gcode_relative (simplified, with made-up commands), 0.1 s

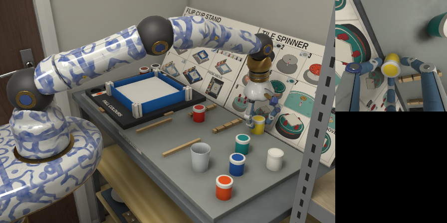R 681 -202 62, 9 -2 -100, -66 75 -8, 49, tips 0 -32 147, 28 17 147, -28 16 147. Base. Camera -85 -847 644, 47 73 -49, 83 -56 -3

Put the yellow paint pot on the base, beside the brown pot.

G91 G1 X0.0 Y0.0 Z0.0 A0.0 B0.0 C0.0 S38.3
M100 (thumb) 0.0 1.4 0.0
M100 (middle) 0.9 -0.4 0.0
